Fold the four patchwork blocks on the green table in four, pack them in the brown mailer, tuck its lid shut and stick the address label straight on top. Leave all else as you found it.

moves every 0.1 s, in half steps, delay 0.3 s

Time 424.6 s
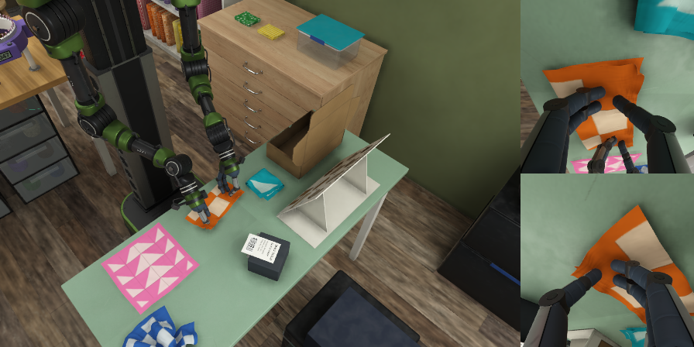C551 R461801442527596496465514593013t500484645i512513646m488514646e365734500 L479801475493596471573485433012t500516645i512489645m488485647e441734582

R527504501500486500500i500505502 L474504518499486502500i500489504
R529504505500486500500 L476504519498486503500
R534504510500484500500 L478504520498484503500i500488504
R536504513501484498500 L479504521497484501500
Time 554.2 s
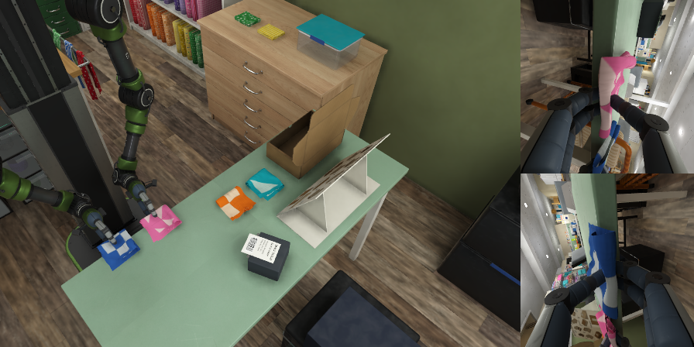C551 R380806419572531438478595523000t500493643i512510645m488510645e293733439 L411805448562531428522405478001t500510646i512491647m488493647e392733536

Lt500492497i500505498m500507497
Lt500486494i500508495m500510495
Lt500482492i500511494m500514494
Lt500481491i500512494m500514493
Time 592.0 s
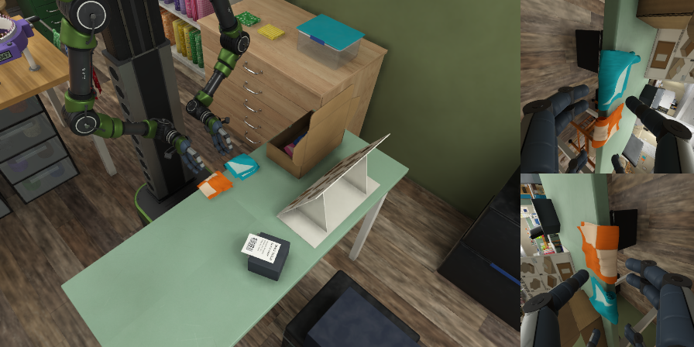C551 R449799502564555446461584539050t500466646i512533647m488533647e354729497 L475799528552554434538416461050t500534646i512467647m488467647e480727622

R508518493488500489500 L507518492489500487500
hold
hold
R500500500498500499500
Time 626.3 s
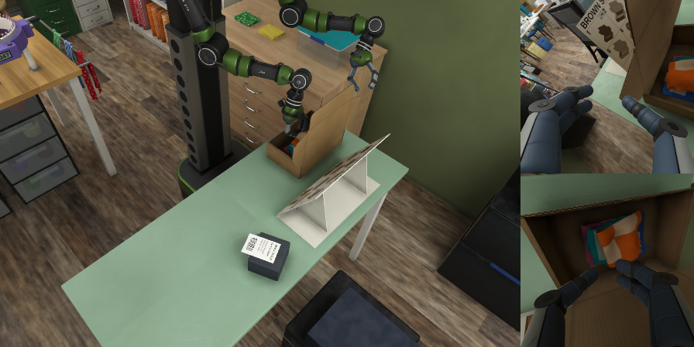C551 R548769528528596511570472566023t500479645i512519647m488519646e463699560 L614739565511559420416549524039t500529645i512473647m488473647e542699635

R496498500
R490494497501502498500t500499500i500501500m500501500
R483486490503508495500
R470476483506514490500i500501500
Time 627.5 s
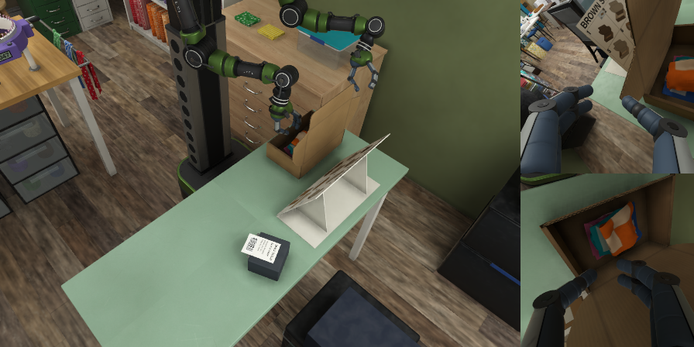C551 R539760522542590511577459549027t500478645i512521647m488521647e450702561 L614739565511559420416549525039t500529645i512473647m488473647e542699635

R468470459519530486500
R469472457521530487500t500499500i500501500m500501500
R470474456521530487500i500501500m500501500
R473476455521530487500t500499500i500501500m500501500
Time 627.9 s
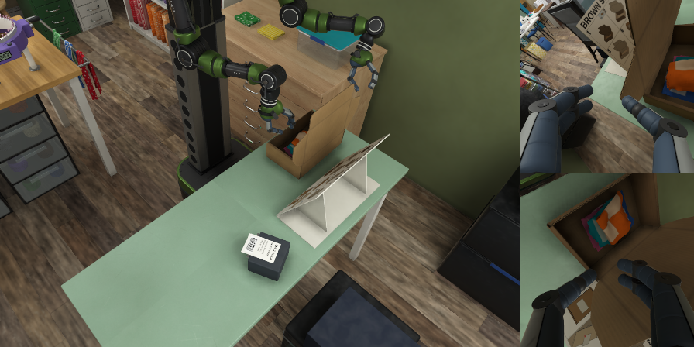C551 R533754517552585510579448532028t500477646i512522647m488522647e444704562 L614739565511559420416549524039t500529645i512473647m488473647e542699635

R473476455523528488500i500501500m500501500
R474476456523528488500t500499500i500501500m500501500
R477478455523528488500
R479480459522530489500t500499500i500501500m500501500
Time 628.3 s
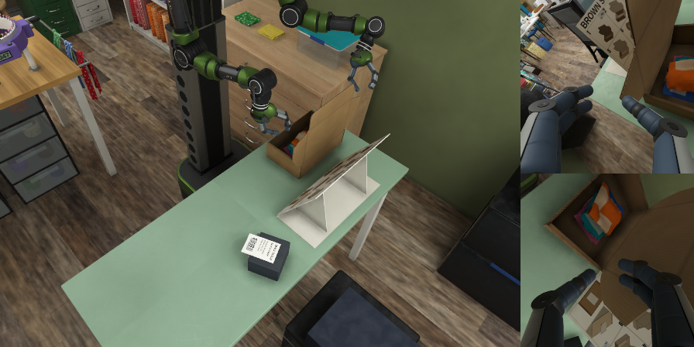C551 R529750510560579510578439512030t500476646i512523647m488523647e442704561 L615739565511559420416549525039t500529645i512473647m488473647e542699635

R481482460522530489500m500501500
R484482463522530489500t500499500i500501500m500501500
R489484466523530488500m500501500
R493484471521528487500t500499500i500501500m500501500
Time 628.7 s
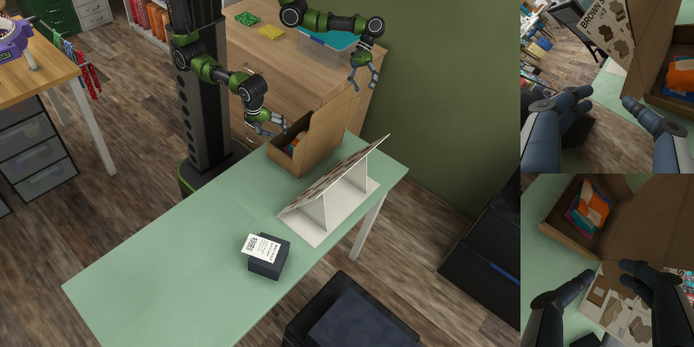C551 R525747502567574510575434492032t500475646i512524647m488524647e442703558 L614739565511559420416549525039t500529645i512473647m488473647e542699635

R496486475523528488500
R501486478522528489500t500499500i500501500m500501500
R505488478523530492500
R510488478524530493500t500499500i500501500m500501500
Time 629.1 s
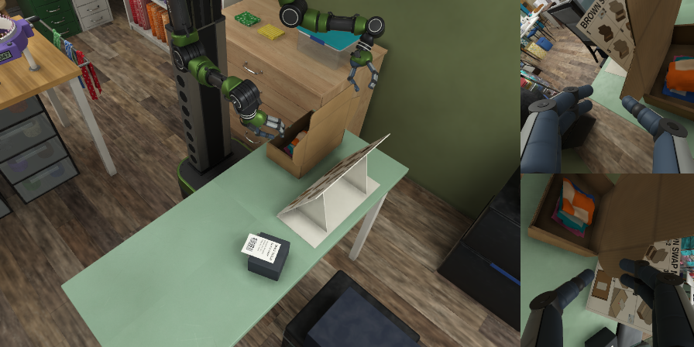C551 R524744497573568507567432472034t500474646i512525647m488525647e442703556 L614739565511559420416549525039t500529645i512473647m488473647e542699635

R515490477525530496500
R519490474525528496500t500499500i500501500m500501500
R525490472524528495500
R527490472524530493500t500499500i500501500m500501500
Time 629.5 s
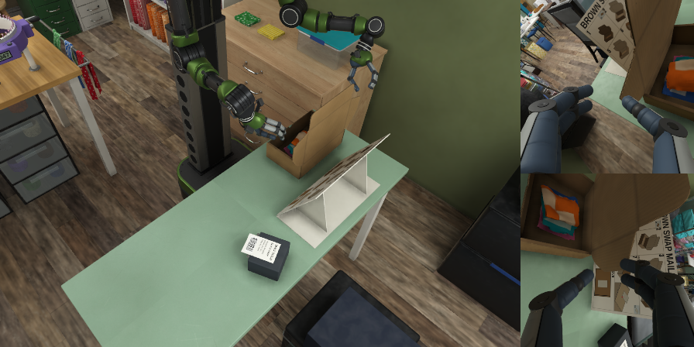C551 R525742493577564503558433453036t500473646i512526647m488526647e443703554 L614739565511559420416549525039t500529645i512473647m488473647e542699635

R530490471524530493500i500501500
R532492472524528495500t500499500i500501500m500501500
R532494472522526494500
R530496475519524495500
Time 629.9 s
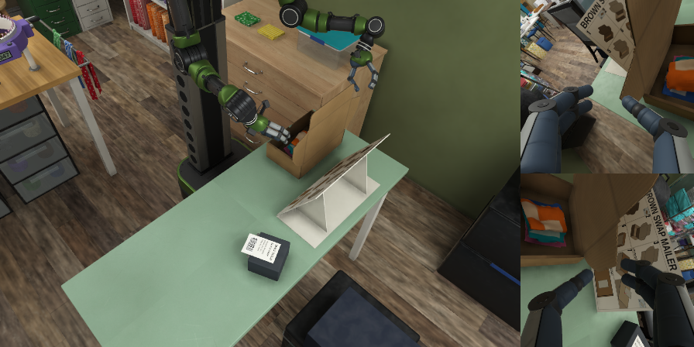C551 R529740488579562500547439436038t500472646i512526647m488527647e445702549 L614739565511559420416549525039t500529645i512473647m488473647e542699635

R524496481516520495500
R517496486513514498500
hold
hold
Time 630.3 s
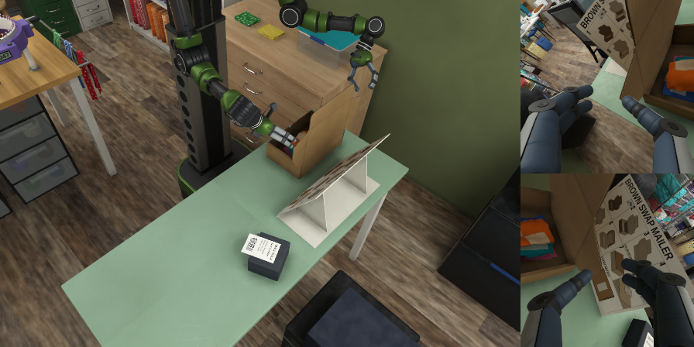C551 R534740484580560495535447423039t500471646i512527647m488527647e448700545 L614739565511559420416549525039t500529645i512473647m488473647e542699635

R500498500
hold
hold
R502504505502498501500t500501500 L495504497502500501500t500499500
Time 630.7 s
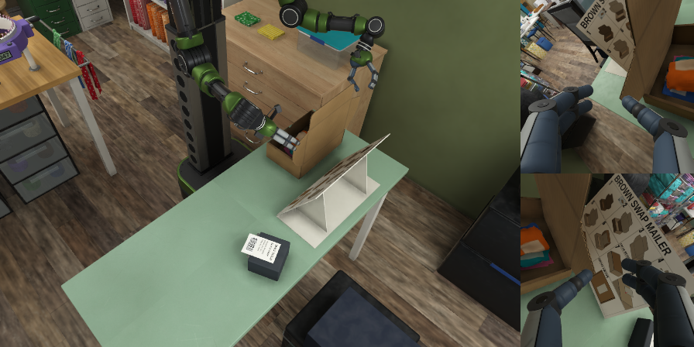C551 R536739482580559494530451418039t500471646i512527647m488527647e449699543 L614739565511559420416549525039t500529645i512473647m488473647e542699635

R504512509503498504500i500499500m500499500 L490512492503502504500i500501500m500501500
R508520514505496507500t500504499i500496499m500497499 L484520487506506506500t500496499i500504499m500504499
R511528518509496509500t500504500i500496500m500496500 L482526483509508509500t500497500m500504500
R513530518510494510500t500503499i500497499m500497499 L481528480510510510500m500503499
R513530518510494510500t500502500i500497500m500497500 L481528480510510510500t500496499i500504499m500504499
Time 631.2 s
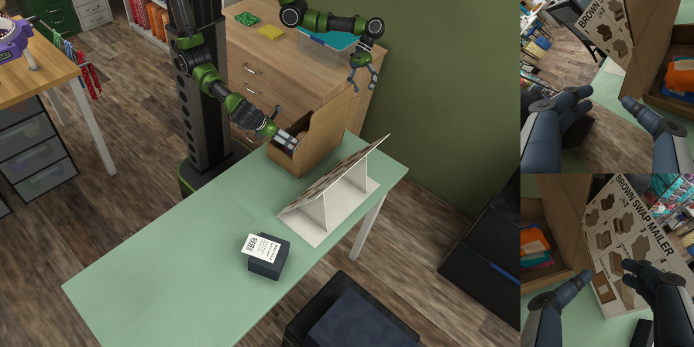C551 R537740482580560495531452418038t500472646i512527647m488527647e449699543 L614741564510560421416547525038t500528645i512473647m488473647e542698635

R514528517510492510500t500502500m500499500 L481528480510510510500t500499500i500500501m500501500
R514526517509492509500t500504499i500497499m500497499 L482526483510510510500t500497499i500502500m500503500
R514524517509490509500t500499500i500500501m500500501 L484524484509510509500t500498501i500502501
R515522515509490509500t500503500i500498500m500497500 L485522485509510509500t500499500i500502500m500501500
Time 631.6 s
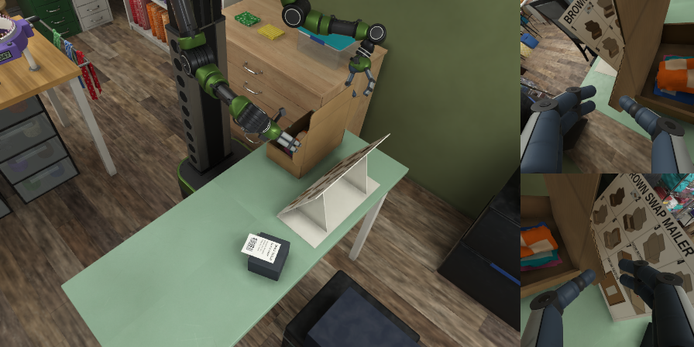C551 R539745485576565500536458416031t500476645i512523646m488523646e452698541 L611745561502564424415541532029t500524645i512478646m488478646e545697632

R511518513508492507500t500502501m500498501 L488518489508508507500t500495499i500504499m500503499
R509512509506494506500t500501500m500499500 L490514492506506506500t500499500i500501500m500500501
R503508506t500504499i500495499m500496499 L494506494t500497499i500503499m500502499
Rt500501500i500499500m500498500 Lt500500501i500501501m500501501
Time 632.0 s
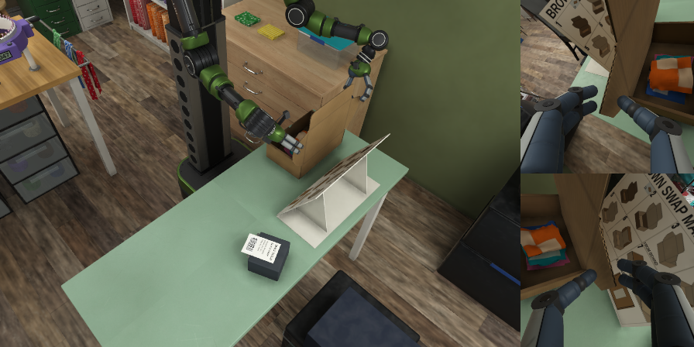C551 R542750488573568508542465416027t500478645i512521647m488522647e456696538 L609750558495568427415535539026t500522645i512479647m488479646e548695629

Rt500504499i500497499m500496499 Lt500499500i500502500m500501500
Rt500501501i500498501m500498501 Lt500499501i500502501m500502501
Rt500503501i500496501m500496501 Lt500496500i500505500m500505500
Rt500503501m500496501 Li500505500
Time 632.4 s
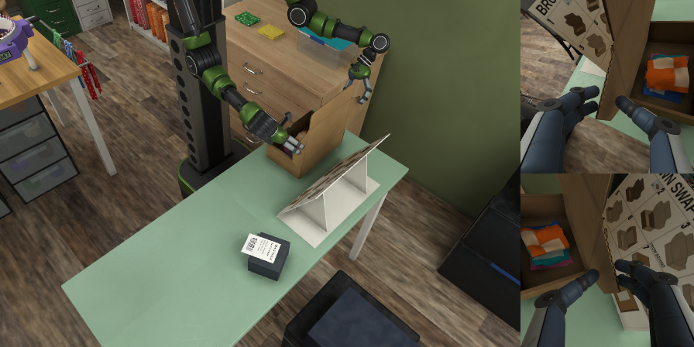C551 R543751489571570510544467417021t500481645i512518646m488519646e458695536 L608751557492569428415533541022t500520645i512481646m488481646e550694628

Rt500505500i500495500m500494500 Lt500496500i500506500m500505500
Rt500505500i500494500m500494500 Lt500496501i500505500m500505500
Rt500505500i500494500m500494500 Lt500496501i500505500m500505500
Rt500505500i500494500m500494500 Lt500495500i500506500m500505500
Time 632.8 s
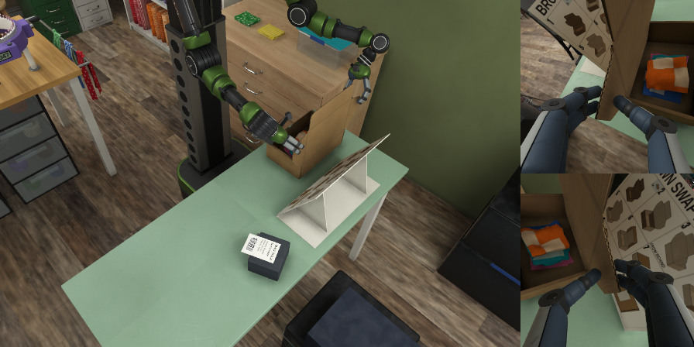C551 R543751489571570510544467417014t500484646i512515647m488515647e458695536 L608751557492569428415533541014t500516645i512486647m488485646e550694628

Rt500505500i500494500m500493500 Lt500494500i500506500m500505500
Rt500503500i500495499m500498499 Lt500494500i500505500m500505500
R499498502t500503498i500497498m500496498 Lt500499499i500502499m500501499
Rt500506496i500495497m500494496 L497500501t500496497i500504497m500503498
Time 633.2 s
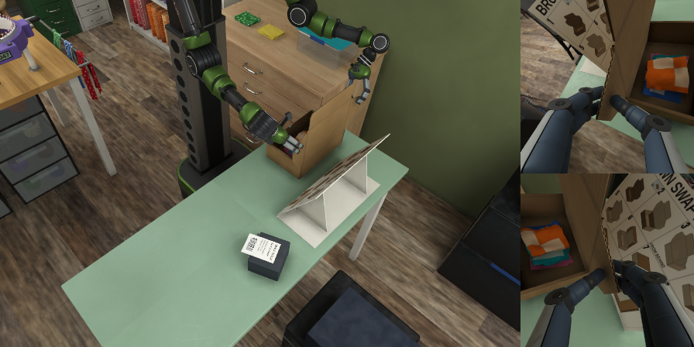C551 R543751489571570510544467417002t500490646i512509647m488509648e458695536 L608751557492569428415533541004t500512646i512492647m488490647e550694628

Lt500493496i500507496m500505497
Rt500507498i500495498 Li500506497
Rt500507498m500494498
hold
hold
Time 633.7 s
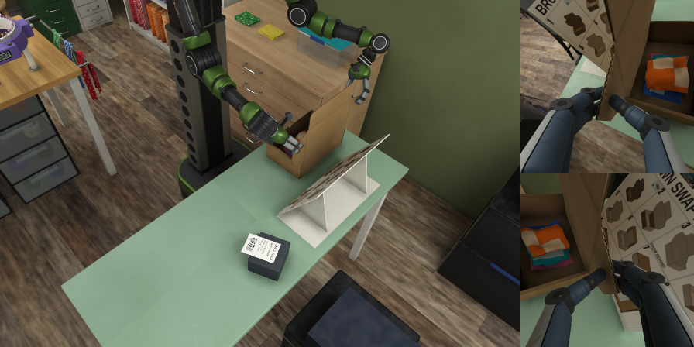C551 R543751489571570510544467417000t500490645i512507647m488507647e458695536 L608751557492569428415533541000t500510645i512493646m488492646e550694628

hold
R496498503500504500500 L496498503500496500500
R494498506502508501500 L493498505502492501500
R492498510503516502500 L490498506501484503500
R491498511503520502500 L488498509503478504500
R489498515505526503500 L485498510503472504500
R489498516505530503500 L482498511504468505500
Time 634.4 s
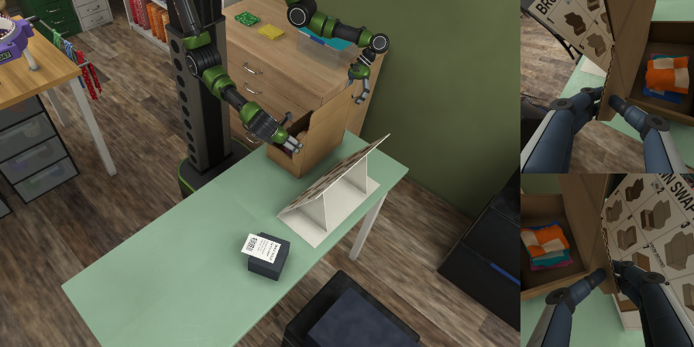C551 R543751489571570510543467416000t500491645i512507647m488508647e458695536 L608751557493570428414532540000t500510645i512493646m488492646e549694628

R490498517507532504500 L481496510502466505500
R489498519507534504500 L480498507502466505500
R491498520507534504500 L478498506502466505500
R493498521508534502500m500490496 L477498503502466505500t500495498i500504499m500508497
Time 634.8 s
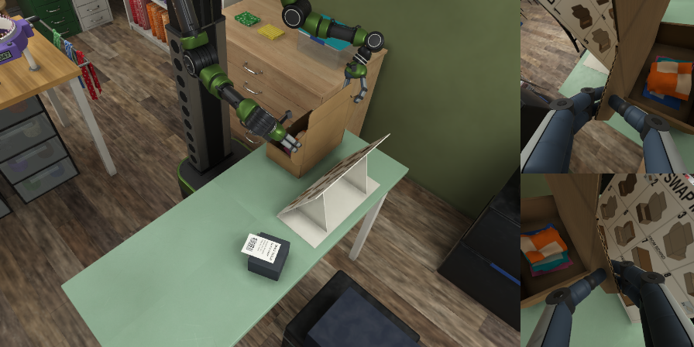C551 R542751490571571502533470410000t500491645i512507647m488509648e454697541 L606751559501571429409530528000t500510645i512493646m488491646e544697631

R495498520508532502500 L477498503501466507500
R496498523509532500500 L476498502501466507500
R496498523509532500500 L477498501501466507500
R499498522509532500500 L475498500501466507500
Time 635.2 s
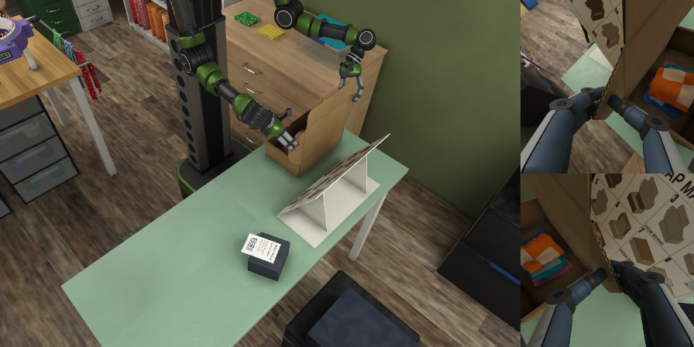C551 R540751493568573492516474405000t500492645i512507646m488510648e450700547 L604751560512572432404527511000t500509645i512493646m488489647e536700634

R501498523509534500500 L476498498501466507500
R501498523507534499500 L474498497498466508500
R501500523507534499500 L475498495498466508500t500498500i500506498m500511496
R502498522508532498500 L475498495498466508500
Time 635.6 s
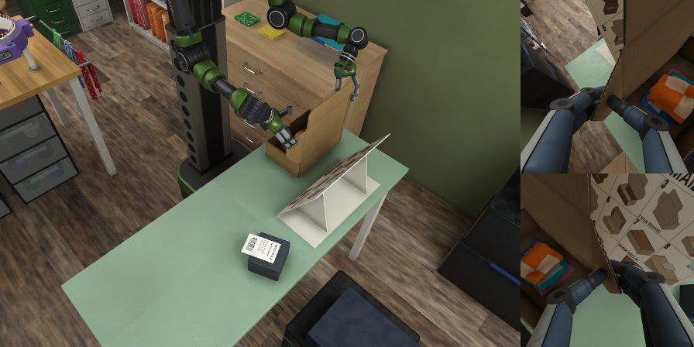C551 R539751495565574483499479402000t500492645i512507647m488510648e446702553 L601751561522573436403523493000t500508644i512493647m488489647e529702637

R503498523508532498500 L475500495499466506500
R504498521508532498500 L478498495497466505500
R504498521508532498500 L479498493497464505500
R506498522508532498500t500504498i500493497m500493497 L479498493496464507500
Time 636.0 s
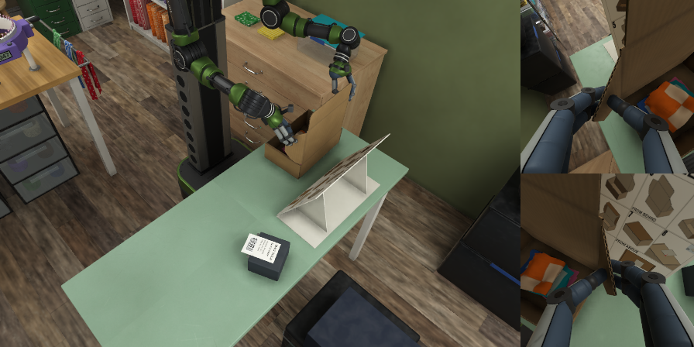C551 R539751498561575475481483403000t500492645i512508647m488508647e442703558 L598751560531574441405519475000t500508645i512493647m488489647e522704640

R506500522506532497500 L480498491496464507500
R507498520506532497500 L480498491496466507500
R507500520507534495500 L481498489497466505500
R508498518507534495500 L481500489495466504500
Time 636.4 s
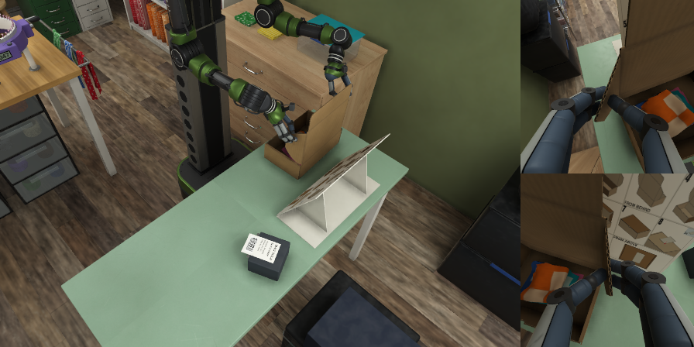C551 R540751501556576468464488408000t500492645i512509647m488507647e439704562 L595751560539575447411516457000t500509645i512494647m488490647e516704643

R510498519507534495500 L482498488495466504500
R510498519507532495500 L482500488494466506500
R511498518506532494500 L483498486494466506500
R512498516506532494500 L484498487495466504500
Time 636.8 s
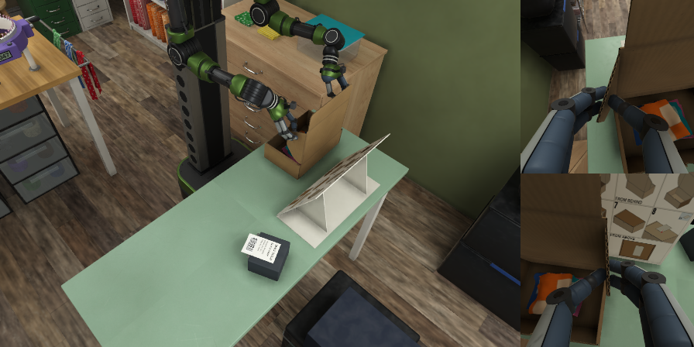C551 R541751503551576461447492415000t500491645i512508647m488507647e436704566 L593751558546576454421512440000t500509645i512494647m488491647e511705646

R514500517506532494500 L484500484494466503500
R514500517506532494500 L485500485494466503500
R513498514504530493500 L485500485494468503500t500496498i500505497m500506497
R513498514503528495500 L489498487494470503500
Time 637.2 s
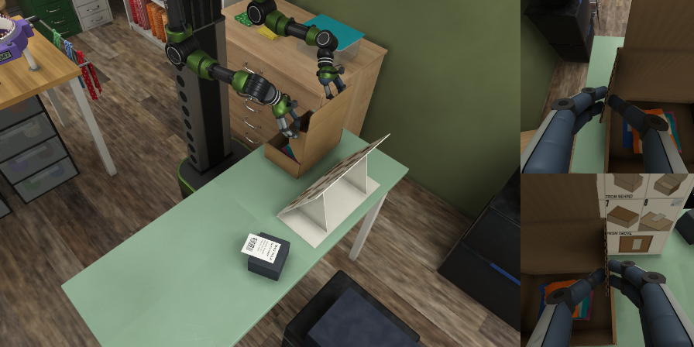C551 R542751506546577455433497426000t500491645i512508647m488507647e434705568 L590751557552576461433508426000t500509645i512494647m488492647e509705649

R512498511503524495500 L491498488496476503500
R510498508502518497500 L492498489497480501500
R506498506 L495498493497488501500
hold
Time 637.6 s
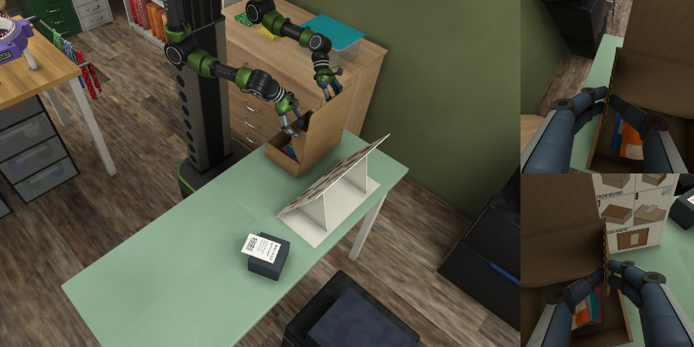C551 R544751507540577450421501439000t500491645i512508647m488507647e434705568 L588751555556577469447504415000t500509645i512493647m488492646e508705650

hold
hold
hold
R498500503499500497500 L496500503499500497500
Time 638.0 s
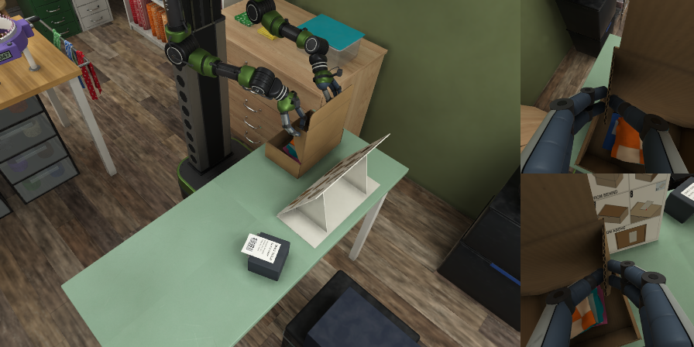C551 R545751508537577448416502445000t500491645i512508647m488507647e434705568 L588751553558577473455503411000t500509645i512493647m488492646e508705650

R494502506496500495500 L494502506496500495500
R492504510495498493500 L491504509494502494500
R489506512492498489500t500506498i500494498m500495498 L487504511490502492500
R487508516492496486500 L485506515489504491500
R485508515490496485500 L484508516486502488500
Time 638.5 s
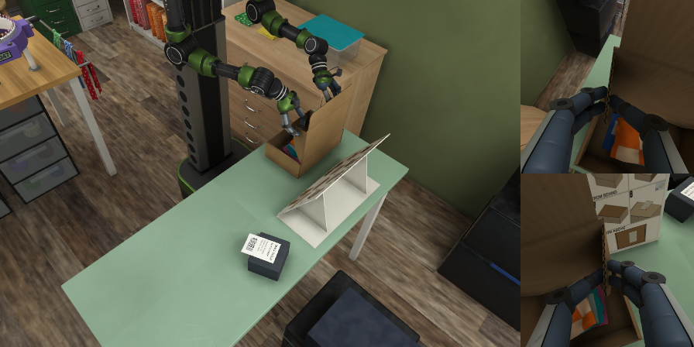C551 R545751508537576447416503445000t500491645i512508647m488507647e433705569 L588751553559576472455502411000t500509645i512493647m488492646e507705651

R484510516490496485500 L482510515486502488500
R482510515488496484500 L482510515484502487500
R482512515489496482500 L482512515486504488500
R482512515488496484500 L484512516486504488500
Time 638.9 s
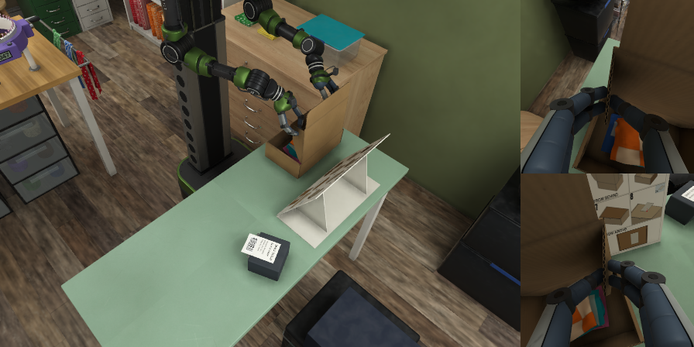C551 R544752510543571445417506444000t500491645i512508647m488507647e429705571 L586752555562572467454499411000t500509645i512493647m488492646e504704655

R482514515488496484500 L484514516486504488500
R485514515488496484500 L485514515486502488500
R485514515491496483500 L485514515484502487500
R485516515490496485500 L485514515484502487500
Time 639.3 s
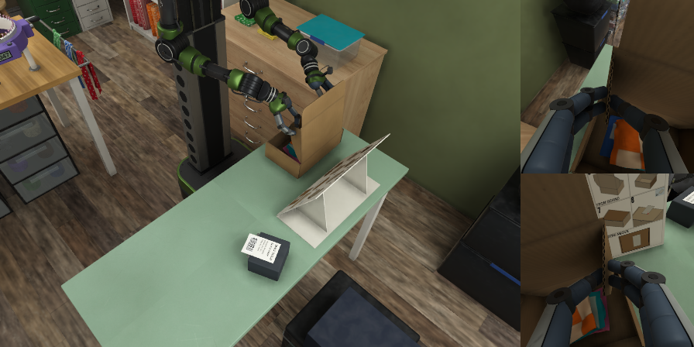C551 R541754512550564442419510442000t500491646i512508647m488507647e424704574 L584754557566565461452496412000t500509645i512493647m488493646e500703659

R485516515490494485500 L485516515486504488500
R485516515488494484500 L485516515486502488500
R486518513488496484500 L486516513486502488500
R486518513487498486500 L486518513486502488500i500507498m500504499
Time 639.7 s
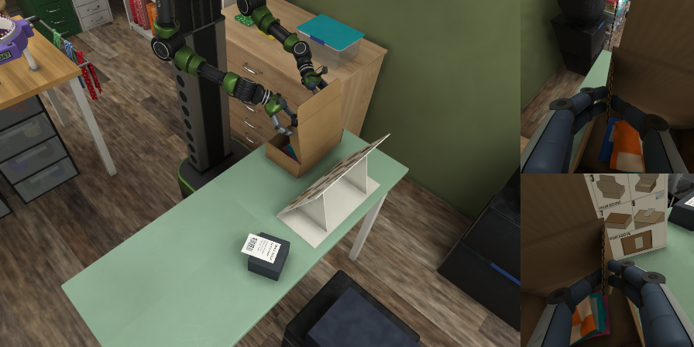C551 R539755514556556439422514440000t500491646i512508647m488507647e420704576 L581755559569556455451492413000t500509645i512493647m488493645e497702662

R486518513487498486500 L486518513486502488500
R487518511487500486500 L487518511487500486500
R489520512487500486500 L487518511489500487500
R489520512488500489500 L488520509489500487500
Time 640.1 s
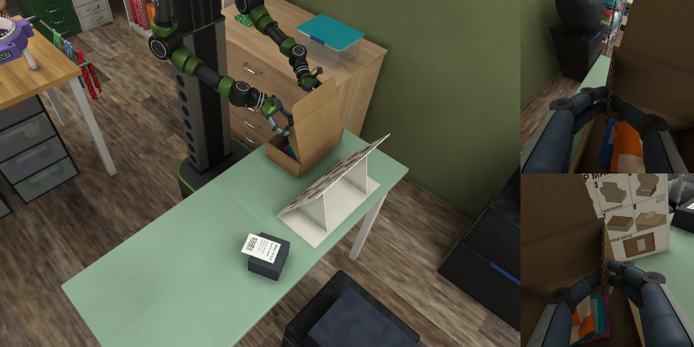C551 R537758516562547437424516437000t500491646i512508647m488507647e417703577 L579758561572548451449489415000t500509645i512493647m488493646e495702665

R487520511488498489500 L490520510489502487500
R488520509486496488500 L490520510490504485500
R489520508486494488500 L491520511490506485500
R489520508484494489500 L491520511488506484500
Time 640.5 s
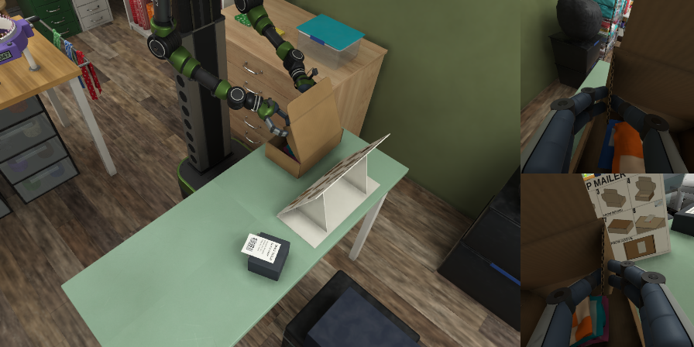C551 R535760518565538434425517436000t500491646i512508647m488507647e416703577 L577760563575540448448487415000t500509645i512493647m488493646e494701666

R489520508485494489500 L492522510488506484500
R490520506485496489500 L492522510488506484500
R490520506485496489500 L493522508491504483500
R490522506484494489500 L495522509491504483500
